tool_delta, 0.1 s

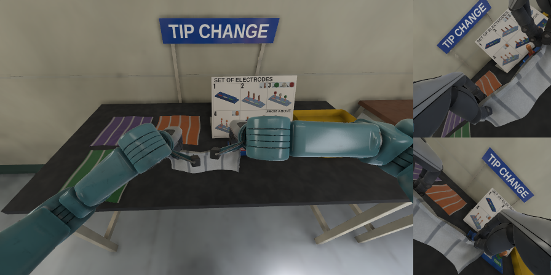R 86 339 321, 0 98 20, 0 -20 98, 0, tips 15 41 124, 22 50 126, 6 50 124. L -92 363 321, 0 98 20, 0 20 -98, 0, tips 15 -31 124, 22 -45 124, 4 -46 124. Base. Head 0 43. Camera 537, 0 68 73, 100 0 0

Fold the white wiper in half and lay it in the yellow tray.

R499500500500500500500t506538478i496472484m499488493 L501500499500500500500t501488496i499507497m500502499 B510451502
